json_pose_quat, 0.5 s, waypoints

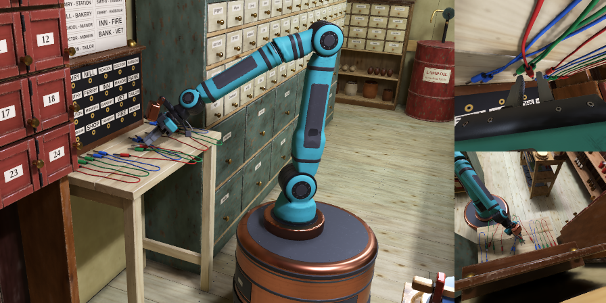R 575 326 40, 58 49 -65, -64 77 0, 23. Camera -354 1794 678, 35 -86 -36, -92 -39 4
{"arm": {"position": [0.575, 0.326, 0.040], "rotation": [0.395, -0.310, 0.853, 0.145], "gripper": 0.023}}

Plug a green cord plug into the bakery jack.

{"arm": {"position": [0.586, 0.335, 0.030], "rotation": [0.396, -0.310, 0.852, 0.145]}}
